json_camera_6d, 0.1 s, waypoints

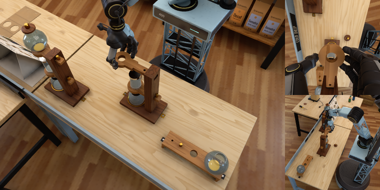R -91 -171 1026, 3 53 85, 55 -72 42, 78, tips 0 -54 176, 30 38 178, 0 47 178, -30 35 178. Camera 1116, -2 -52 -86
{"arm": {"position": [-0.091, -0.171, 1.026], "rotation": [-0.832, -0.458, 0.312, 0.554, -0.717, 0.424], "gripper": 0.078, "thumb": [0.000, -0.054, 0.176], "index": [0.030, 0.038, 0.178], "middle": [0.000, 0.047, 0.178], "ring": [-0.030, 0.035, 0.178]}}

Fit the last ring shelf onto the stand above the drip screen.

{"arm": {"position": [-0.087, -0.168, 1.024], "rotation": [-0.832, -0.457, 0.314, 0.554, -0.717, 0.424], "gripper": 0.063, "thumb": [0.000, -0.033, 0.174], "index": [0.030, 0.027, 0.176], "middle": [0.000, 0.036, 0.177], "ring": [-0.030, 0.023, 0.176]}}
